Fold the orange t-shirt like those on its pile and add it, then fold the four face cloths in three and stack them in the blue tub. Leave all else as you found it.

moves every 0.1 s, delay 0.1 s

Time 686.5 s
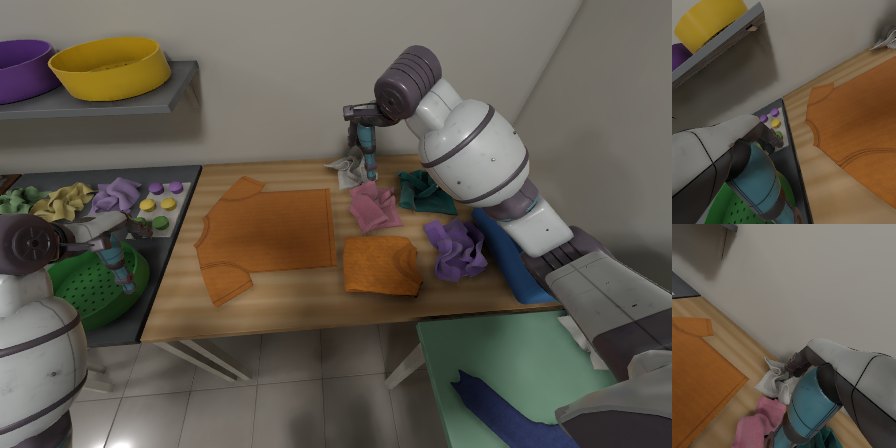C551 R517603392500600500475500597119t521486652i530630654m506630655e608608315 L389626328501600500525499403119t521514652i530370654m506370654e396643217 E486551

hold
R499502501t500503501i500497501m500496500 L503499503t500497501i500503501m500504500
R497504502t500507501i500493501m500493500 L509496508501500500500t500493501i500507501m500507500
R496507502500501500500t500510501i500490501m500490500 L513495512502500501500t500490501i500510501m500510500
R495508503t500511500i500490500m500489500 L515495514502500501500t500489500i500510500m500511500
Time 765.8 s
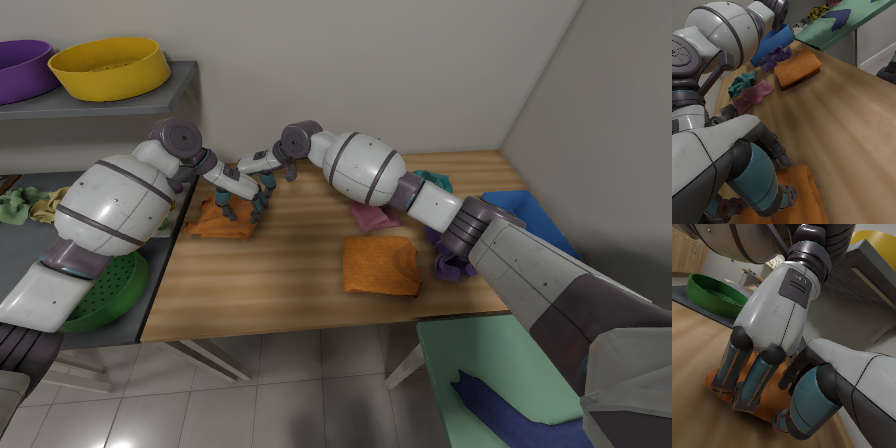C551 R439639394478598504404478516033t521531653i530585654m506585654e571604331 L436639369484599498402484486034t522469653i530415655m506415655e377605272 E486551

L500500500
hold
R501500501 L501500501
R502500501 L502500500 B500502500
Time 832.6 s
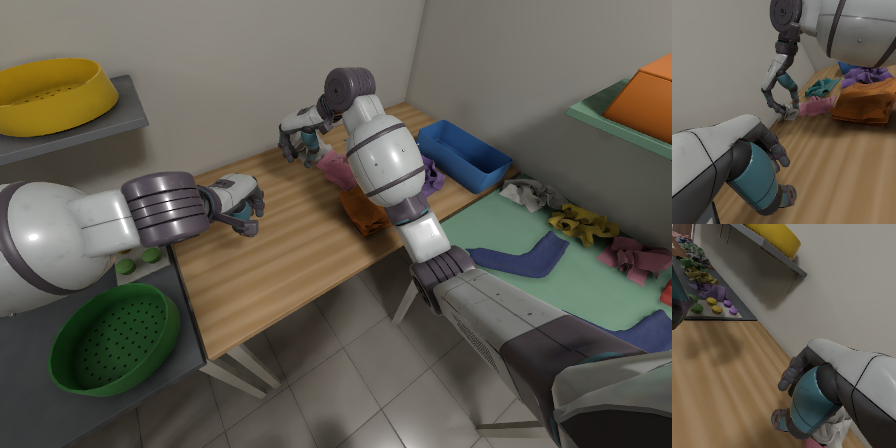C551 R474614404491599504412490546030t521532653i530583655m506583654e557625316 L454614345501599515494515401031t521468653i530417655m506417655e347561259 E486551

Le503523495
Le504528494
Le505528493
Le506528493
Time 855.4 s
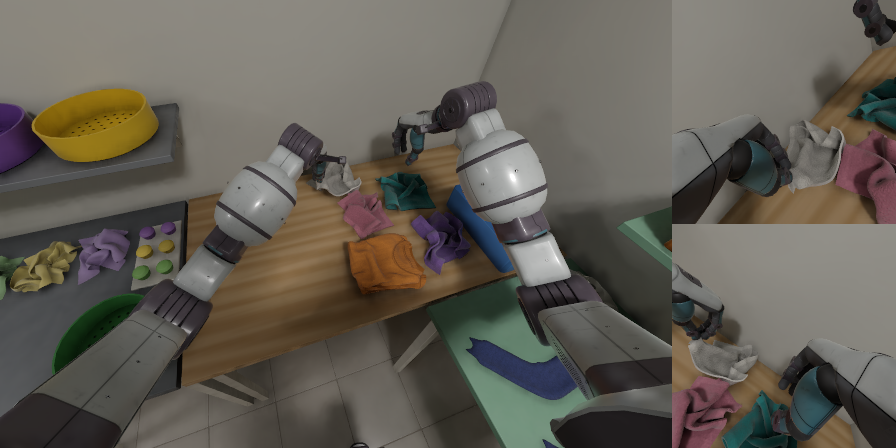C551 R551621419496599509463490592034t521530653i530586655m506586654e606623299 L485642416501600508495508400000t524443652i530425653m508434656e420625296 E493551

R495501497 L485479492501502500500
R494500497 L484478491501502500500e480495498
R493500496500499500500 L482477489501502500500
R492500496500498500500 L479476486501501500500
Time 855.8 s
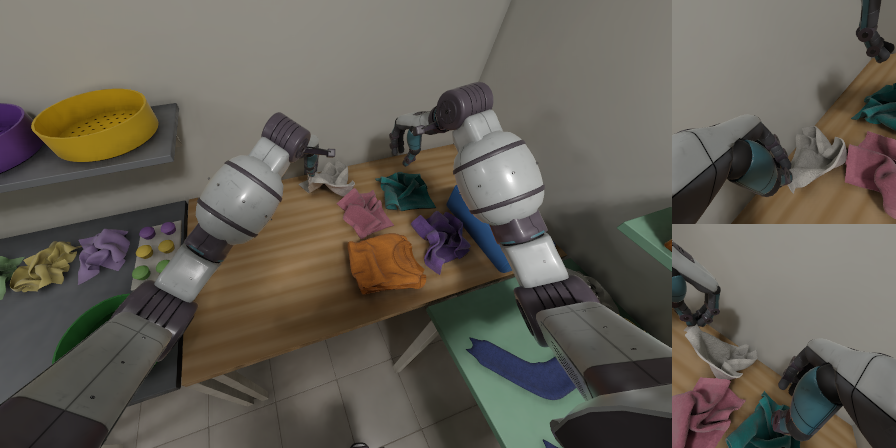C551 R549621417496599509463490592034t521530653i530586655m506586654e605624299 L478633411501599510493510401000t524443652i530425653m508434656e412624294 E493551

R491500495500497500500 L478475481501502500500
R489500495500496500500 L476475476501502500500
R488500494500496500500e494503500 L475477471502502499500
R486500493500496500500 L474480467
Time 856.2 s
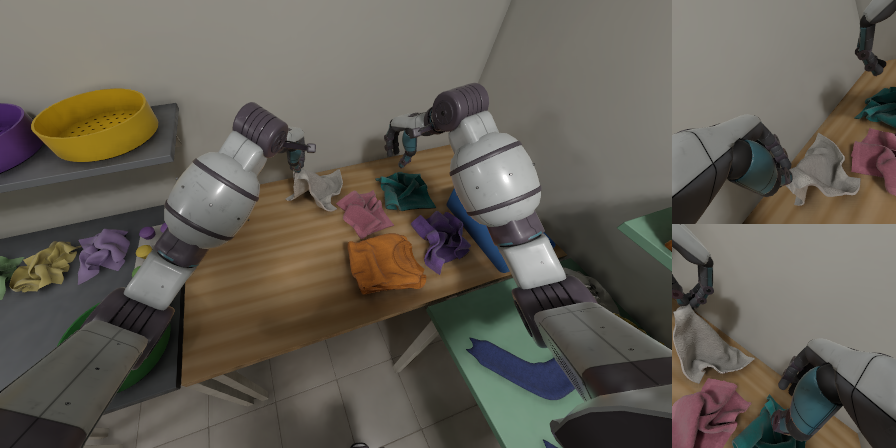C551 R544621415496599509458490590034t521530653i530586655m506586654e604624299 L468623402501599514490514401000t524443652i530425653m508434656e402624288 E493551

R485500492500496500500 L474486465501502500500
R484500491500496500500 L475494464501502500500
R483501488500496500500 L477504461500502500500
R482502485500496500500 L478512459499502500500
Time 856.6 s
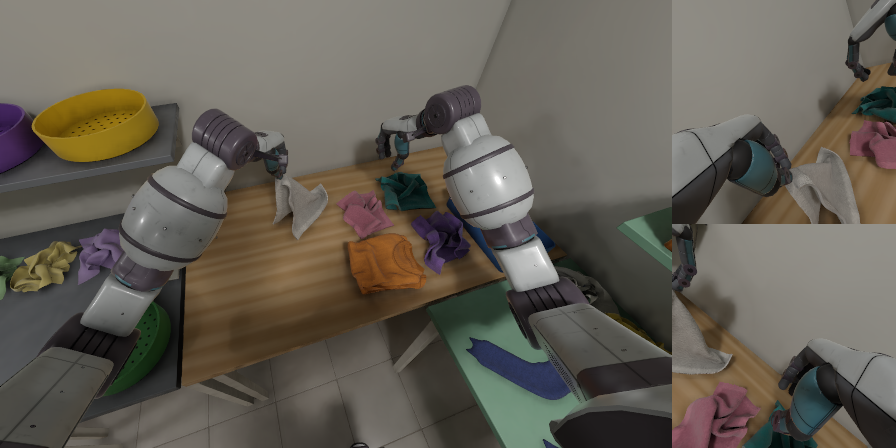C551 R538621411495599509453490588034t521530653i530586655m506586654e602626298 L458619387502599516487516402000t524443652i530425653m508434656e390626276 E493551

R481504482499496500500 L479518457499502500500
R480505480499496500500 L480522456499502500500
R481504480500496500500 L483523457499502500500
R482504481500496500500 L485523460499502500500
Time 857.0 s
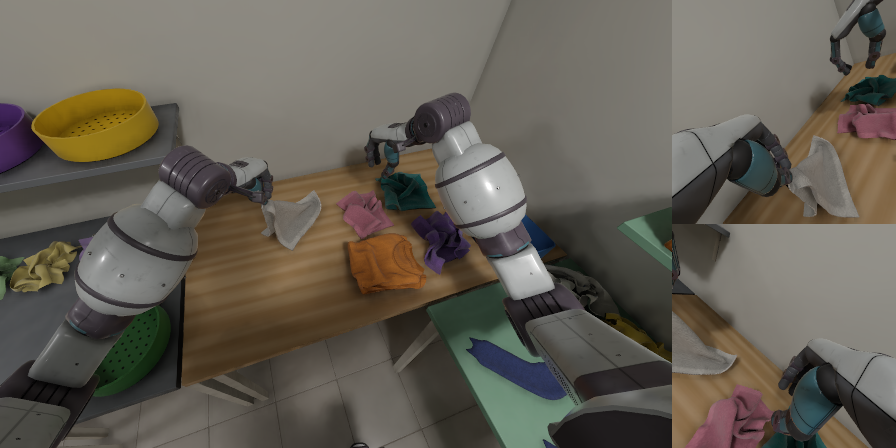C551 R530622403495599509448490585034t521530653i530586655m506586654e601629296 L450627368502599515485516402000t524443652i530425653m508434656e379629256 E493551

R482505483499496500500 L488522464499502500500
R482505485499496500500 L489522468499502500500
R484504487500497500500 L490521471e482495463
R485504487500498500500 L491521473500501500500
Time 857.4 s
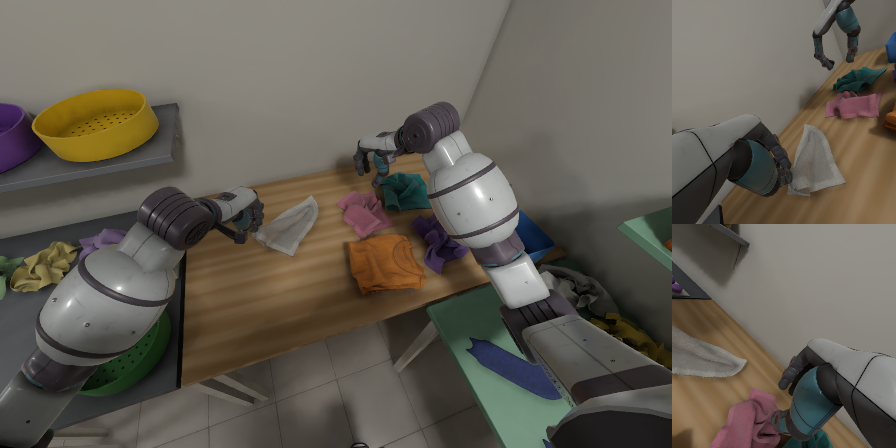C551 R522624396495600508443490582034t521530653i530586655m506586654e599631293 L445636354503599515482515403000t524443652i530425653m508434656e371628238 E493551

R485504487500498501500 L493520475500501500500
R486504488500498501500 L494520477499501500500
R488504490500498500500 L494519479499501500500
R489503491499498500500 L495518481
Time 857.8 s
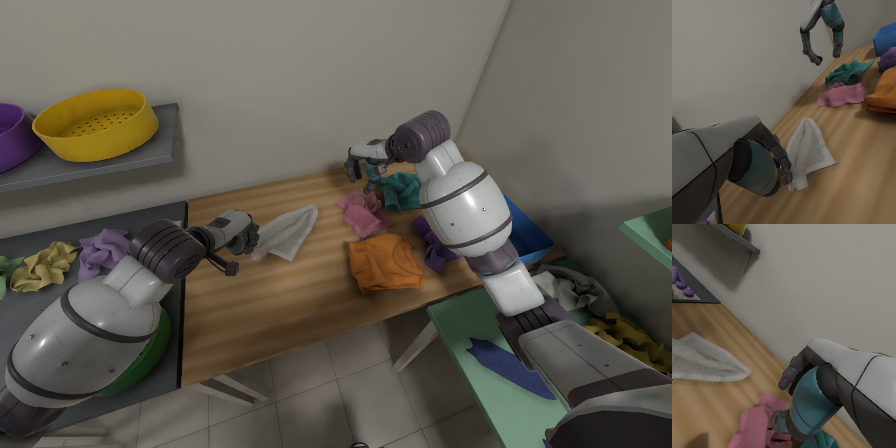C551 R516626391494599509441489580034t521530653i530586655m506586654e598633292 L442645344503599515480515403000t524443652i530425653m508434656e366626225 E493551

R489503492499498500500 L496517483500501500500
R490503492500498500500 L497516485
R491503493 L497515486500501500500
R491503493500499500500 L498514487
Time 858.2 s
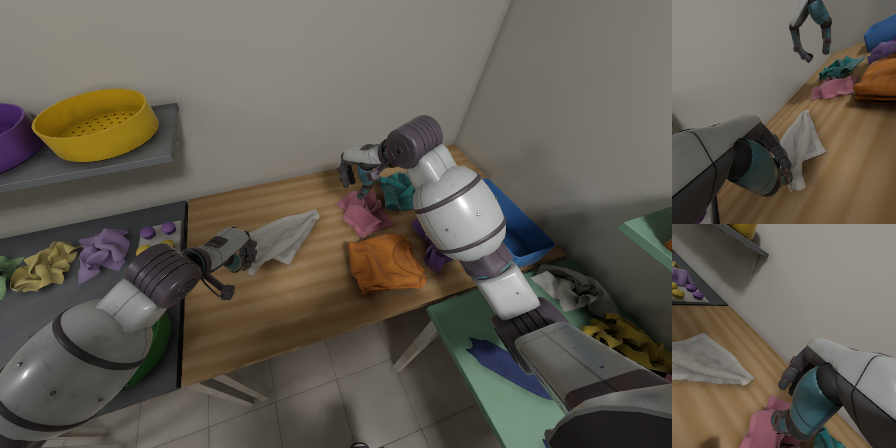C551 R512627388494599508439490579034t521530653i530586655m506586654e596634291 L441651337503599515479515403000t524443652i530425653m508434656e364625216 E493551

R492503494500498500500 L499513488500501500500
R493503494 L499512489
L499507494
R498501499
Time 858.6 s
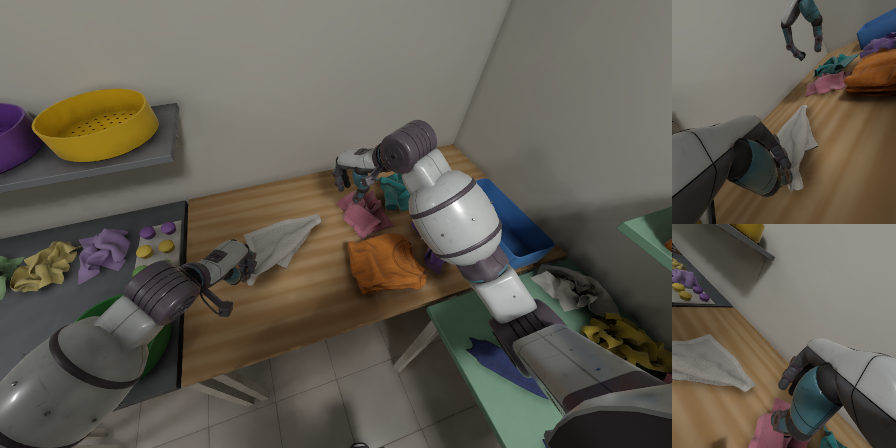C551 R509628386494599508438490578034t521530653i530586655m506586654e595635290 L440656333503599515479515404000t524443652i530425653m508434656e363624210 E493551

hold
hold
hold
R494502495 L498498501500501500500
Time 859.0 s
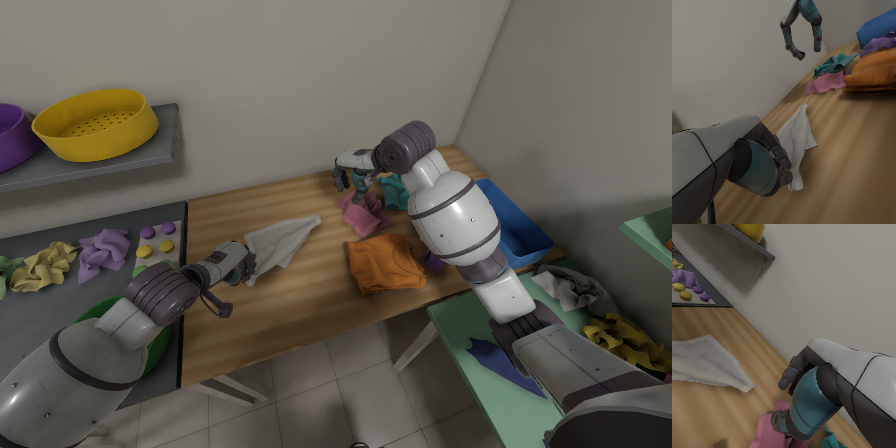C551 R509628386494599508438490578034t521530653i530586655m506586654e595635290 L440656333503599515479515403000t524443652i530425653m508434656e363624210 E493551

R488505490 L496496502
R483507487499500499500 L495495503499502500500
R481508487 L494495503499502500500
R479509485499500499500 L492494505499502500500
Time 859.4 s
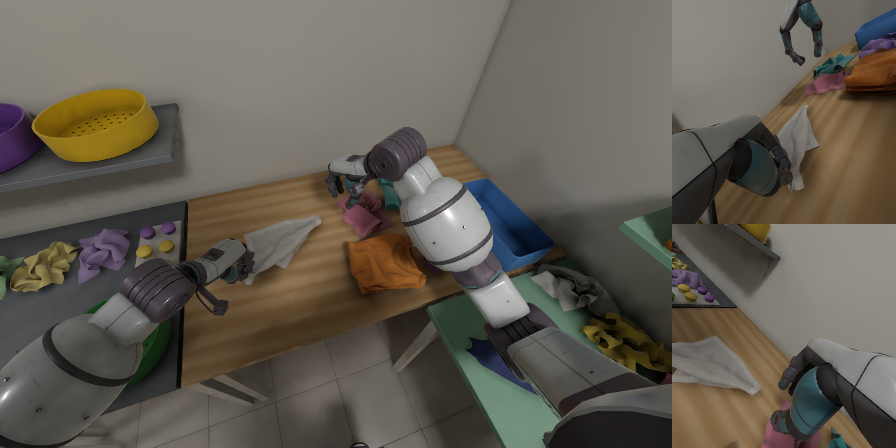C551 R503631381494600507438491578034t521530653i530586655m506586654e592637289 L438654334503599514476514404000t524443652i530425653m508434656e361621212 E493551

R477512482 L492494505499502500500
R474512480499500499500 L490493507499503500500
R471515479498500499500 L489494508499504500500
R470516479498500499500e479512492 L487496510499504500500
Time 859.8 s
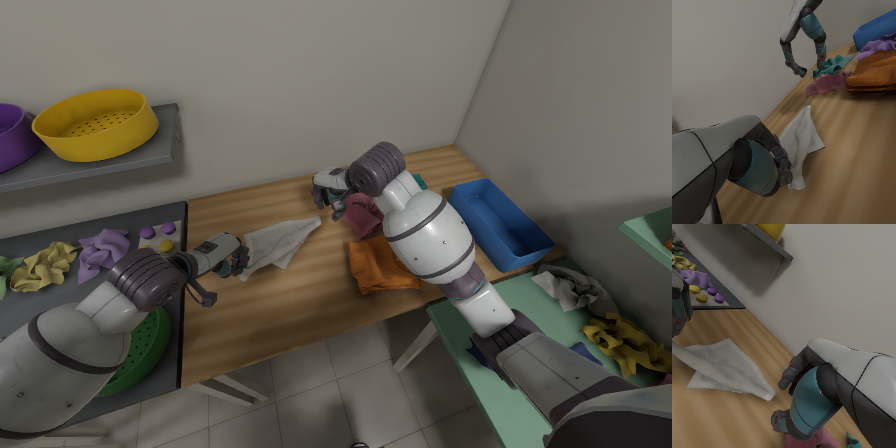C551 R492636373496600505438493578034t521530653i530586655m506586654e586641286 L434652337504599512472513405000t524443652i530425653m508434656e356616215 E493551

R471517480 L487498512499504500500
R473517481499500499500 L487499513499504500500
R475516482498500499500 L487500513500504500500
R477516483498499499500 L487503513500503500500
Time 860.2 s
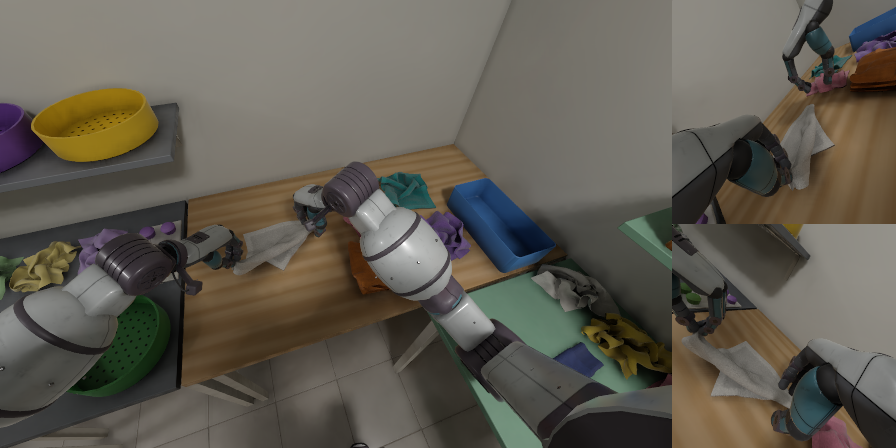C551 R480643364497600503438496578034t521530653i530586655m506586654e578645282 L429651342504599511466512407000t524443652i530425653m508434656e353611218 E493551

R479516486499500499500 L487505513499503500500
R482514489499500499500 L488505513499503500500
R485512490 L489506513500503500500
R489510492499500499500 L491506511500502500500
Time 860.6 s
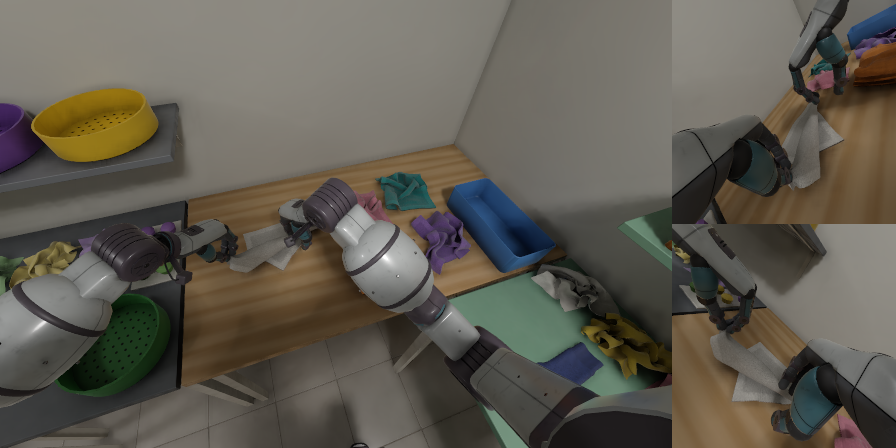C551 R473649359499600502437498578034t521530653i530586655m506586654e573647279 L424653347504599510462511408000t525443652i530425653m508434656e351609222 E493551

R490509493 L493506509500502500500
R492507495499500500500 L494505508500502501500
R494506496 L494504507
R497504498 L497503504
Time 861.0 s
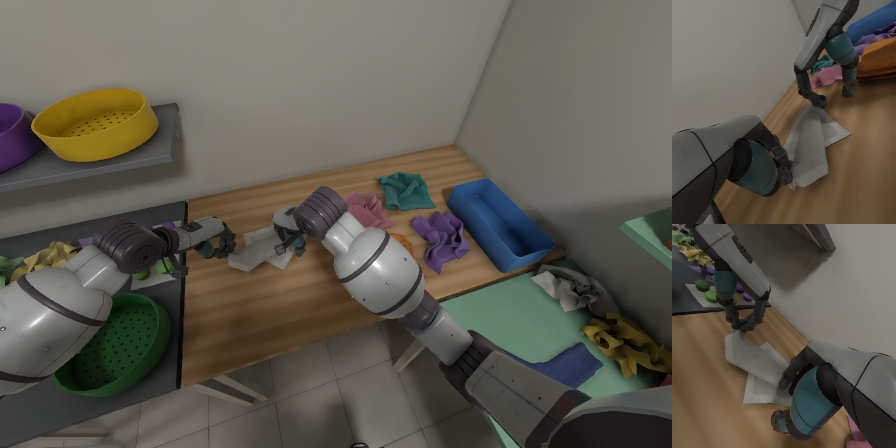C551 R469653357499600500438500578034t521530653i530586655m506586654e571648278 L421655351504599509460510409000t525443652i530425653m508434656e351609224 E493551

hold
hold
hold
R500500500500500499500
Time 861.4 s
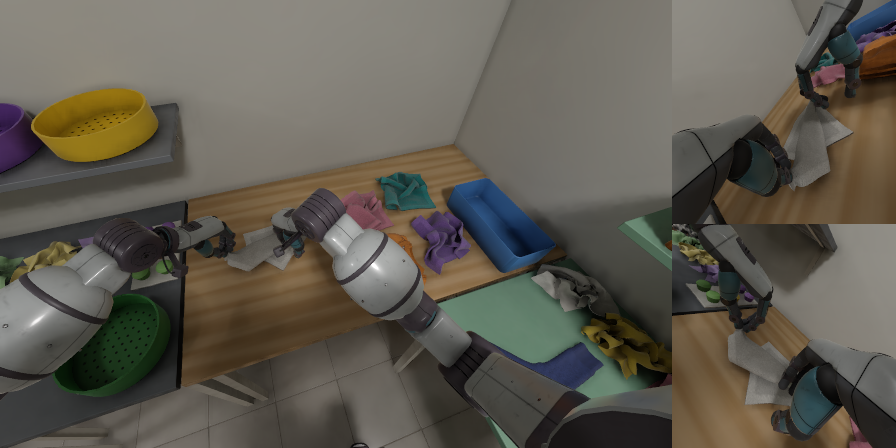C551 R469653357499600500437499578034t521530653i530586655m506586654e570649278 L421656351504599510460510409000t525443652i530425653m508434656e351609224 E493551

hold
Re504497504
Re516491514
Re525484523
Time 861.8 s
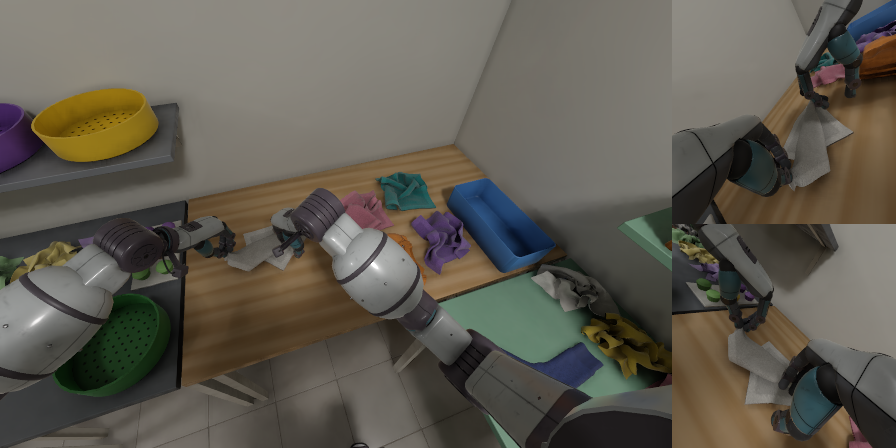C551 R469653357500600500438500578034t521530653i530586655m506586654e573647281 L421656351504599510460510409000t525443652i530425653m508434656e351609224 E493551

Re527481526
Re526479526
Re525478525
Re522478523
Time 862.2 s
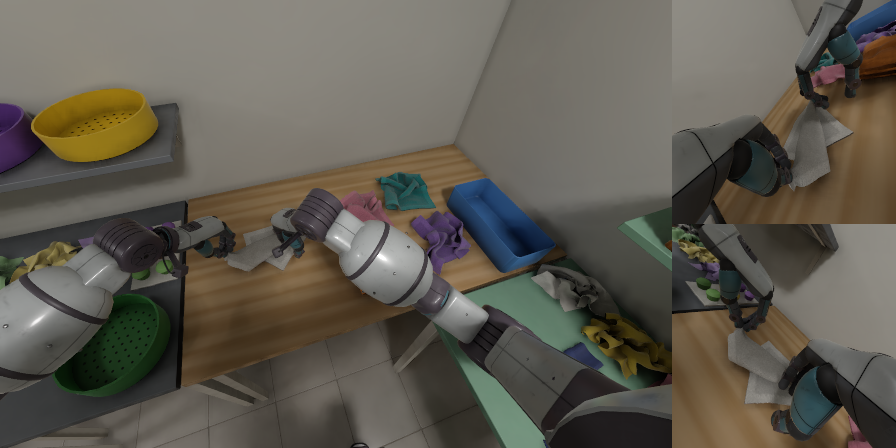C551 R469653356501600501438500578034t521530653i530586655m506586654e584638292 L421656351504599510460510409000t525443652i530425653m508434656e351609224 E493551

hold
hold
hold
hold
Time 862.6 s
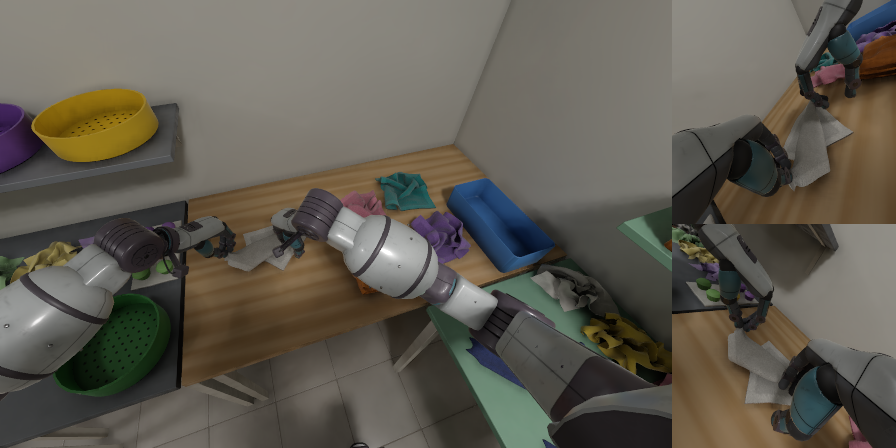C551 R469653357500600500437500578034t521530653i530586655m506586654e587635295 L421656351504599509460510409000t525443652i530425653m508434656e351609224 E493551

hold
hold
hold
R496503499500502500500t500503500i500498500m500498500
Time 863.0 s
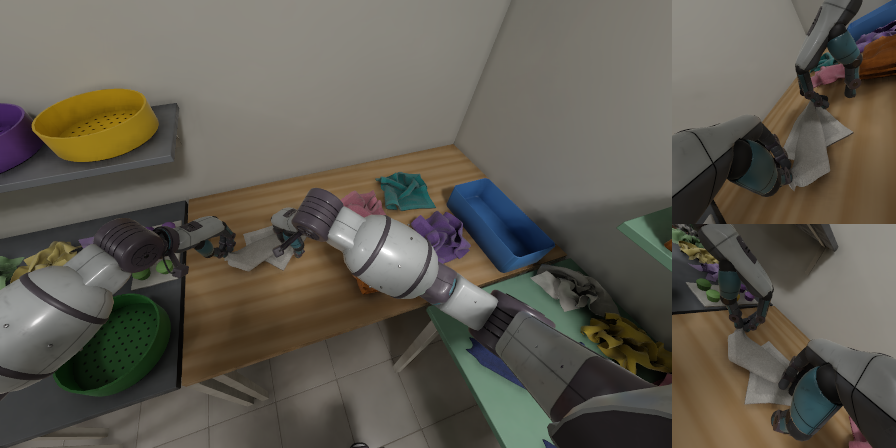C551 R469653357500600500437500578034t521530653i530586655m506586654e587635295 L421656351504599510460510409000t525443652i530425653m508434656e351609224 E493551

R491506498500505500500t500502500i500499500m501500500
R487510497500507500500t501510498i500494499m500497499
R485511497500509500500t500501500i500499500m500499500e482508496
R484513497500511500500t500501500i500499500m499500500
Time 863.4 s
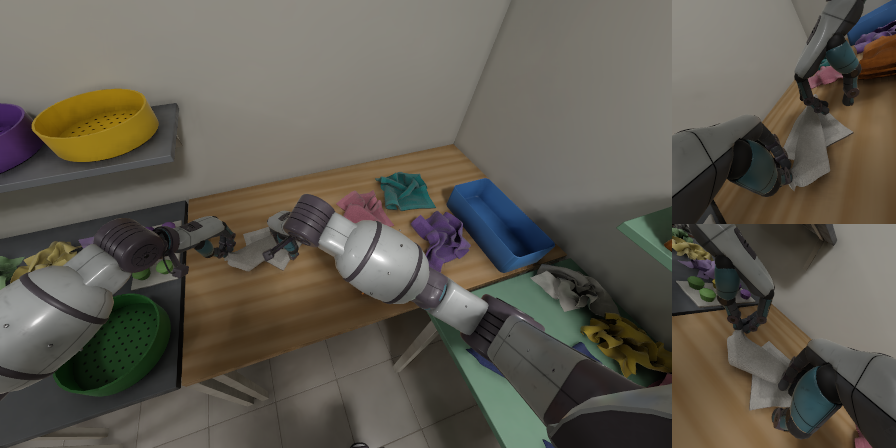C551 R464657356500600500445500584025t522537652i530581654m506583654e581638293 L421656351504599509460510409000t525443652i530425653m508434656e351609224 E493551

R484514498500512500500t501509498i500494498m500497499
R487515497500512500500t500499500i500499500m500499500
R492515498500512499500t500501500i500499500
R497514499501508499500t500506499i500496500m500498500
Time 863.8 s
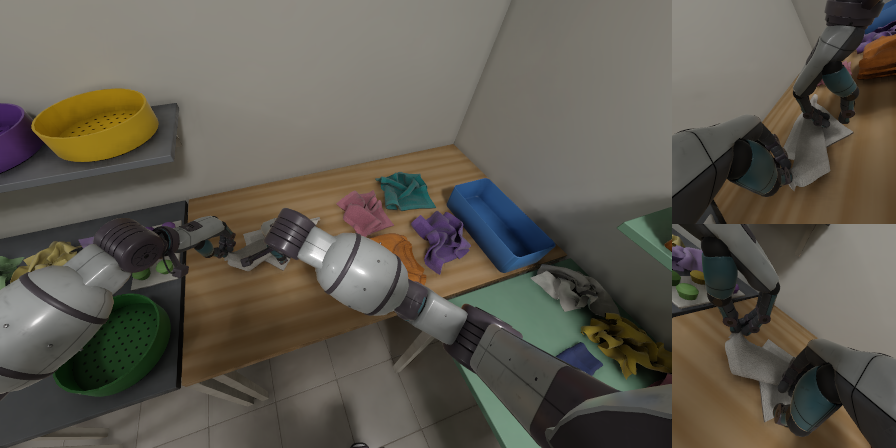C551 R459663355500600499461501592023t522538652i530580654m506582654e572643289 L421656351504599509460510409000t525443652i530425653m508434656e351609224 E493551

R499512500t499497501i500501501m500499501
R501511500t500503500i500498500m500498500
R500508500t499493502i500504501m500500501
R500506500t500496501
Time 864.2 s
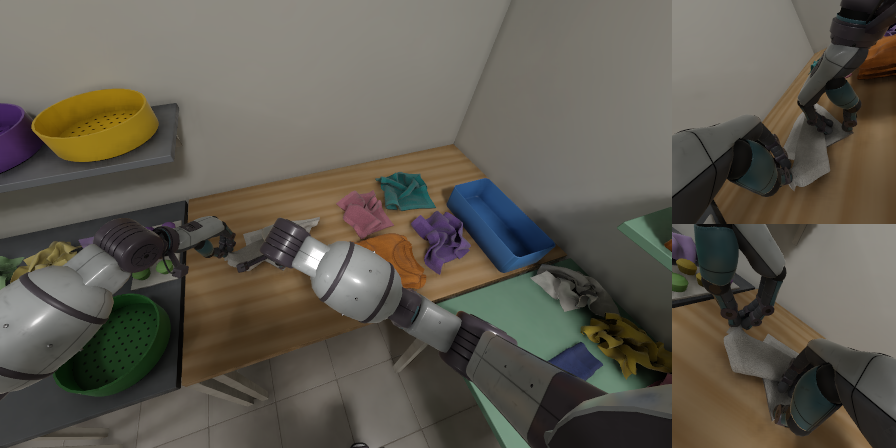C551 R459668355500600500464500593020t522539653i530578654m506581654e571644287 L421656351504599510460510409000t525443652i530425653m508434656e351609224 E493551

R500504500
R500504499m500501500
Rt500498500i500503500
R500503500499500500500
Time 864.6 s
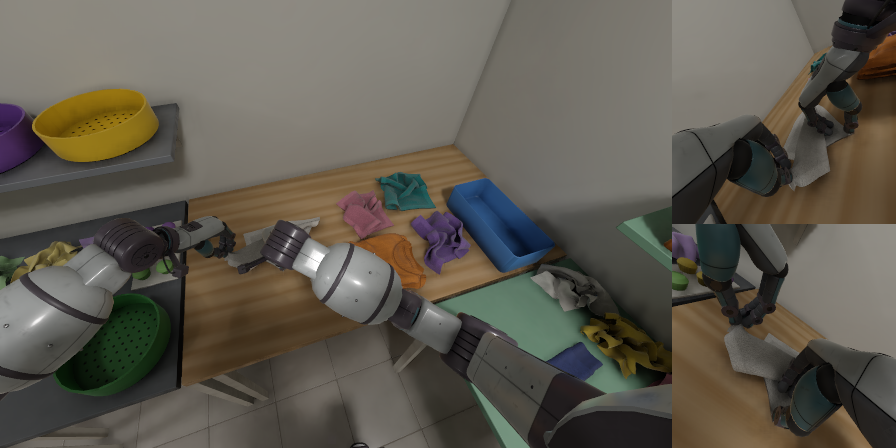C551 R459668355500600500463500593024t521536653i529580654m506581654e571644287 L421656351504599510460510409000t525443652i530425653m508434656e351609225 E493551

hold
Rt500498500i501503501
Rt500501500i501502501m500499500
Rt500504500i500498501m500496500
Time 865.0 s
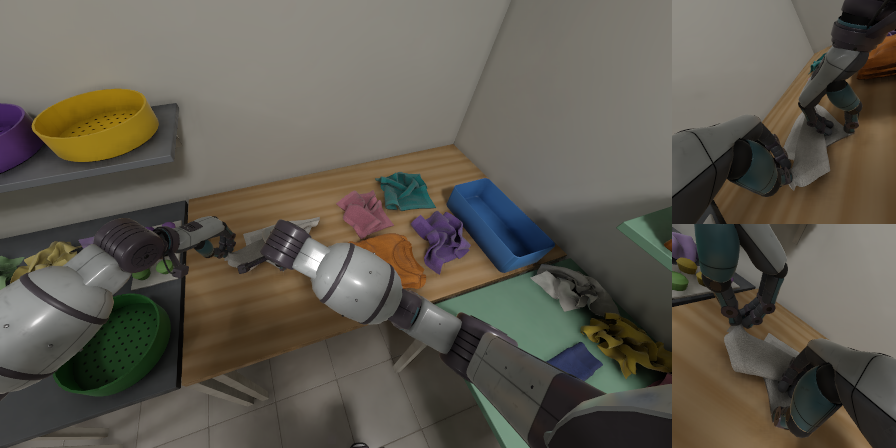C551 R459668355500600500464500593024t521536653i530580654m506581654e571644287 L421656351504599510460510409000t525443652i530425653m508434656e351609224 E493551

hold
Rt500504500i500496500m500496500
Rt500504500i500495500m500496500
Rt500504500i500495500m500496500
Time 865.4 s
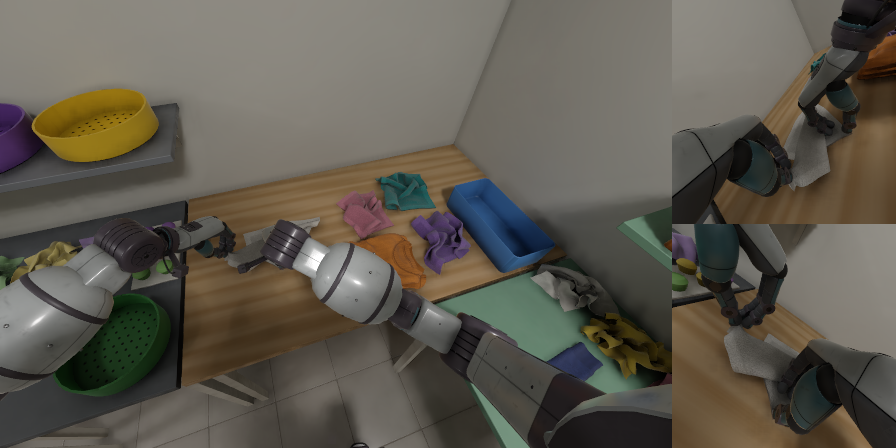C551 R458668355500600500464500593016t521540653i530576655m506576654e571644287 L421656351504599509460510409000t525443652i530425653m508434656e351609224 E493551

Rt500504500i500495500m500496500
Rt500504500i500494500m500495500
Rt500504500i500495500m500495500
Rt500504500i500494500m500495500
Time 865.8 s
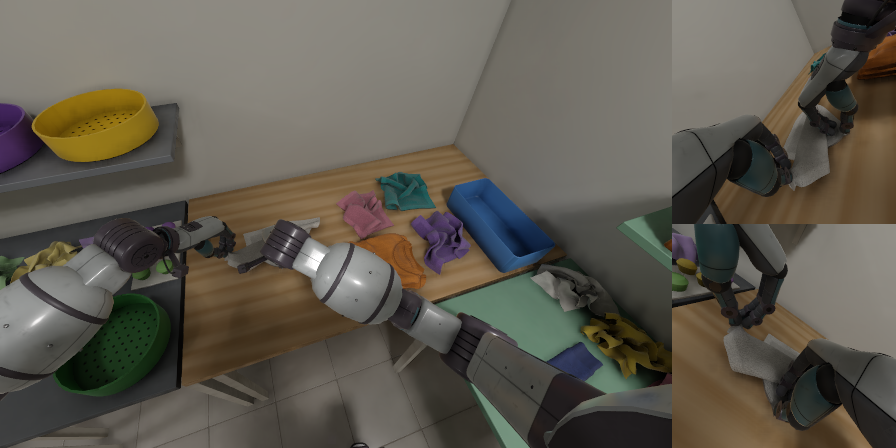C551 R458668355500600500463500593005t522545653i530570655m506571654e571644287 L421656351504599510460510409000t525443652i530425653m508434656e351609224 E493551

Rt500504500i500494500m500495500
Rt500504500i500494500m500495500
Rt500505500i500493499m500495500
Rt500505500m500495500
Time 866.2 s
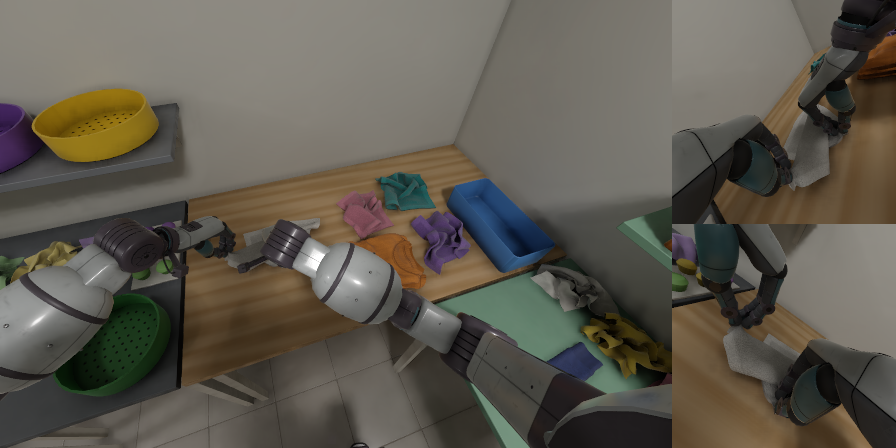C551 R458668355500600500463500593000t522548654i530565655m506566655e571644287 L421656351504599510460510409000t525443652i530425653m508434656e351609224 E493551

Rt500506500m500494500
Rt500508498i500494498m500497499
Rt502522492i499486494m501493496
Rt504534485i498478490m501489494
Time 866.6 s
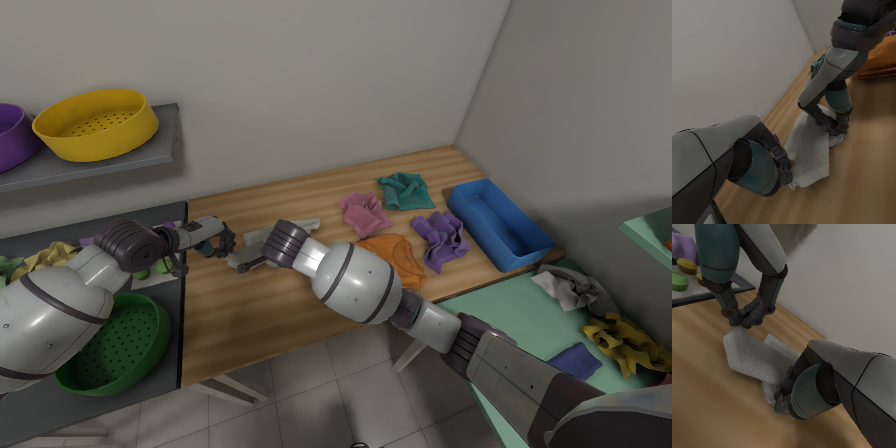C551 R458668355500600500463500593000t521550654i530562655m506563655e571644287 L421656351504599510460510409000t525443652i530425653m508434656e351609224 E493551

Rt505538482i498475488m501488493
hold
hold
Rt506534483m501493496
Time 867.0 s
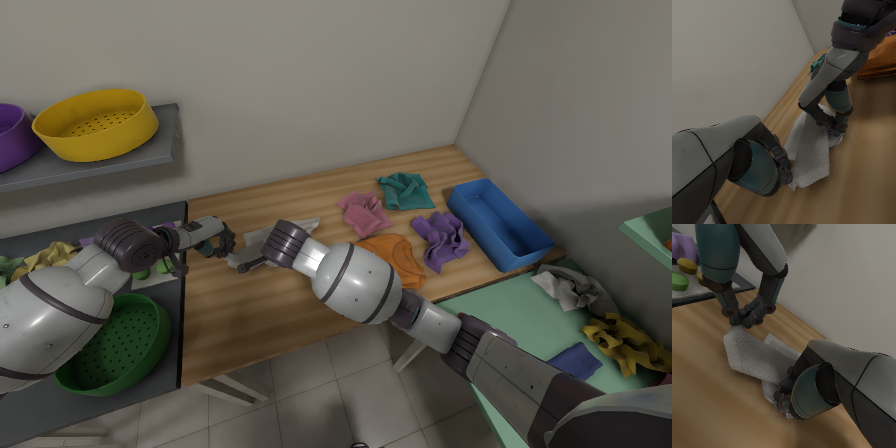C551 R458668355500600500463500593000t520553653i531562655m505558652e571644287 L421656351504599510460510409000t525443652i530425653m508434656e351609225 E493551

hold
hold
hold
hold
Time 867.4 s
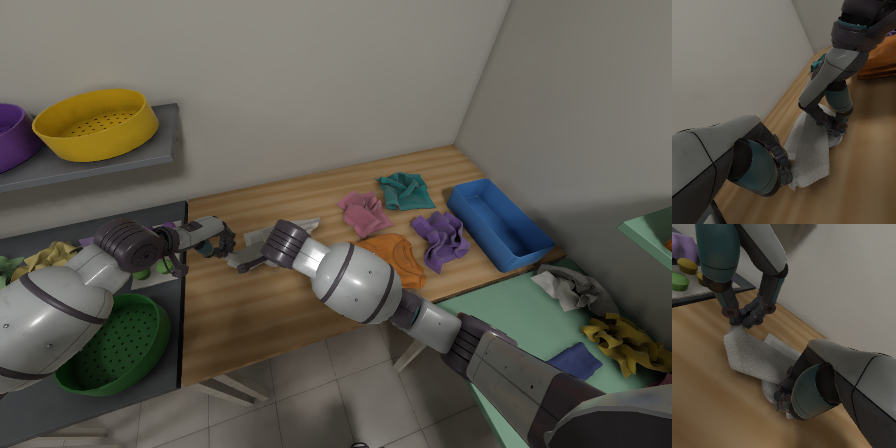C551 R458668355500600500463500593000t520554653i530563655m505558652e571644287 L421656351504599510460510409000t525443652i530425653m508434656e351609225 E493551

hold
hold
hold
hold
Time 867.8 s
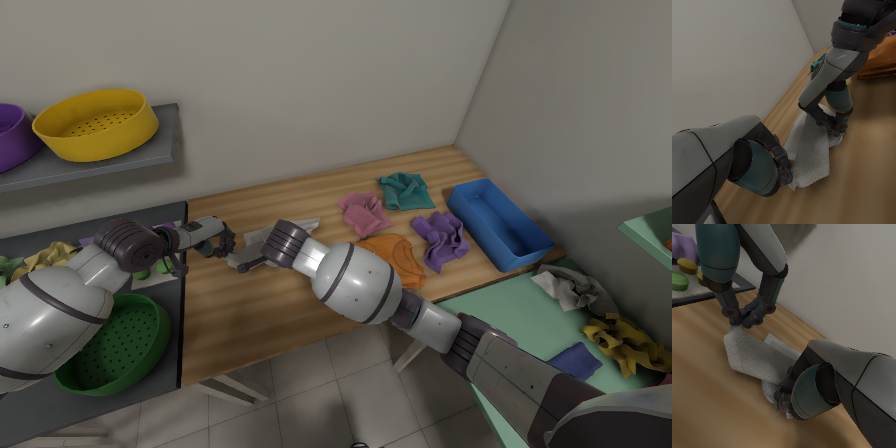C551 R458668355500600500463500593000t520554653i530563655m505558652e571644287 L421656351504599510460510409000t525443652i530425653m508434656e351609225 E493551

hold
hold
R502500501500499500500
R504496502
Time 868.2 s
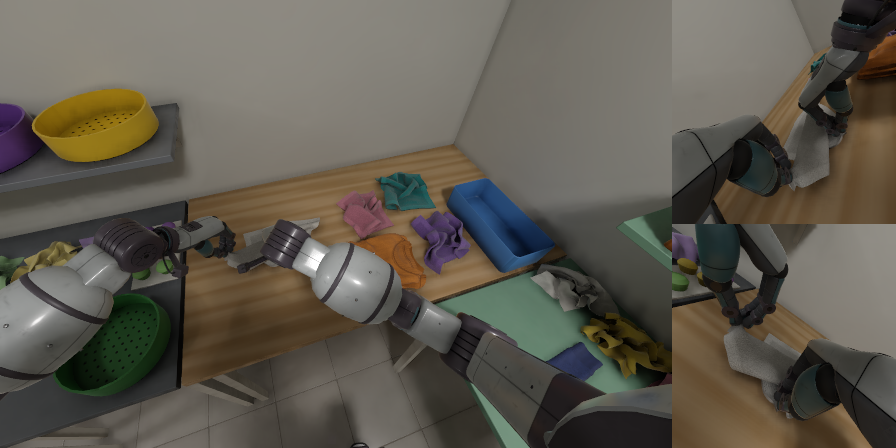C551 R459668355500600500463500593000t520554653i531563655m505558652e571644287 L421656351504599510460510409000t525443652i530425653m508434656e351609224 E493551

R506490503501499500500
R507485503502498501500
R507484503502497501500e510494508
R507485503
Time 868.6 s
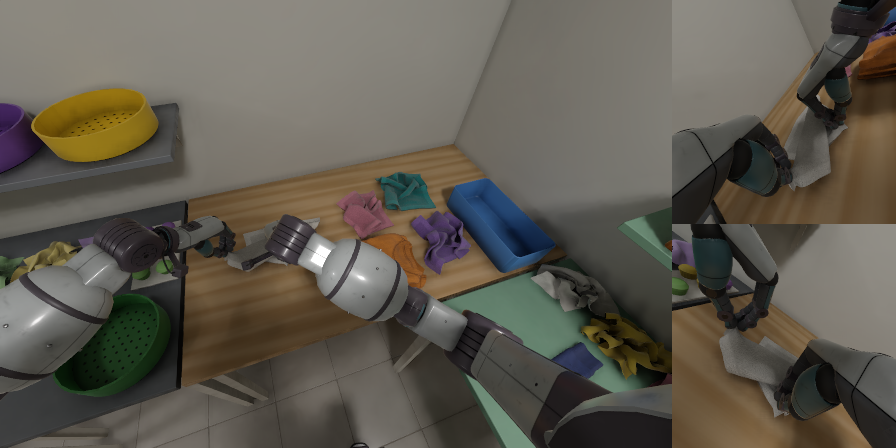C551 R461662356499600502460498592000t520554653i531563655m505558652e575642288 L421656351504599510460510409000t525443652i530425653m508434656e351609224 E493551

R506487503501498500500
R504490503
R502495501
hold
